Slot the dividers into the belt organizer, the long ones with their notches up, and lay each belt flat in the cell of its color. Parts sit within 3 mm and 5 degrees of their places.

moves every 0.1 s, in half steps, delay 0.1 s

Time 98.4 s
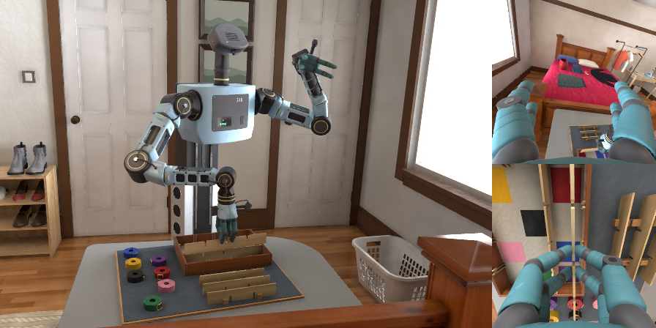C514 R487650605503600500532499405000t519493630i519506631m481506631r481493631e409591615 L565502663512513402403479486112t519566631i519434631m481434631r481566631e586564734

R461508630
R467506613504502498500
R474504588
R484502552
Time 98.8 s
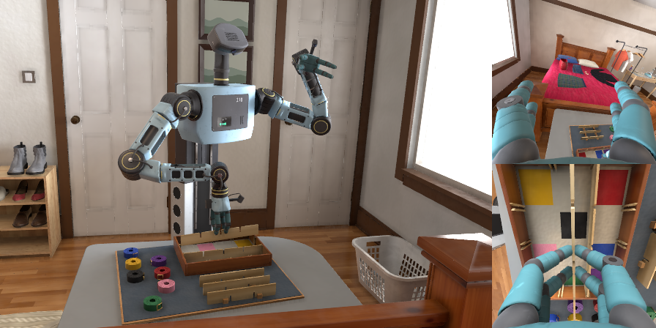C514 R480651628505600501532499405000t519493630i519506631m481506631r481493631e401591622 L564502663512513402403479486112t519566631i519434631m481434631r481566631e586564734

R491500525
hold
hold
hold
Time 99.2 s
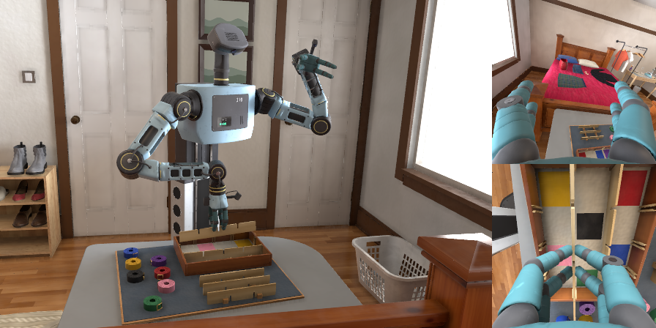C514 R479652633505600502531500405000t519493630i519506631m481506631r481493631e400592623 L565502663512513402403479486112t519566631i519434631m481434631r481566631e586564734

hold
R498502502
R500508502500500498500
R500512502
R498514500
R498514500
